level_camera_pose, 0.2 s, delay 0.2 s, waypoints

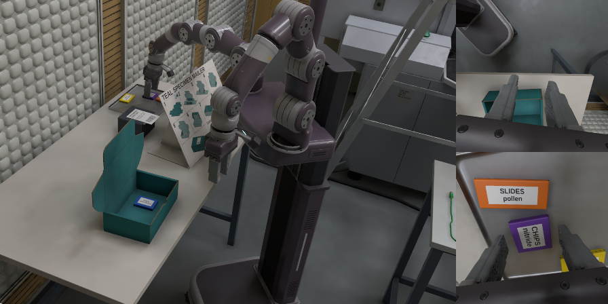R -236 1091 2080, -11 99 4, -31 0 -95, 73. L 65 812 1107, 1 100 0, -50 1 -87, 40. Base. Camera 1125, 6 55 83, 99 -11 0
R441773770489599504469500405073 L516703527501600500450501413040 B500500500

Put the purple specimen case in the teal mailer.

R441776770487599505469501405073 L517703527501600501450501413040 B500499501
